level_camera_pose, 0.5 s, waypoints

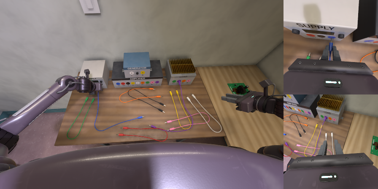R 436 489 287, -34 70 63, 88 0 47, 24. L -306 635 440, -3 87 50, 100 0 7, 12. Base. Camera 1476, 0 85 53, 100 0 0
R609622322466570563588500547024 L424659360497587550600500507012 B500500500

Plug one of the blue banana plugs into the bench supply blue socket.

L424659363497587550600500506000
